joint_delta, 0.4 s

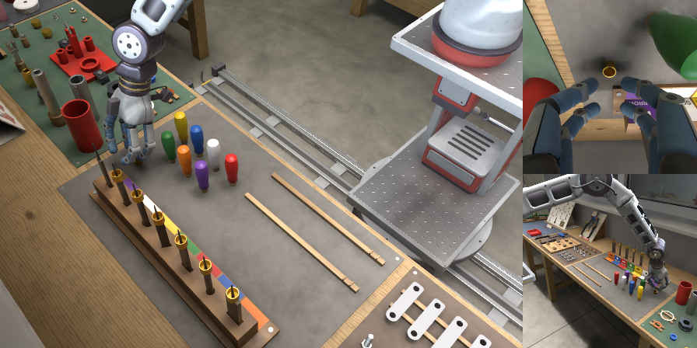R joints 35 64 78 30 24 -151, 838 -380 51, 35 0 -94, 0 100 0, 26, tips 18 -21 147, 18 21 146, -18 21 146, -18 -21 147. Torso joints 532. Camera 1086 286 786, -44 -45 -78, -72 69 0

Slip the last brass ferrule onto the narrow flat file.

R500526488518490476496t500504500i500498500m500498500r500504500
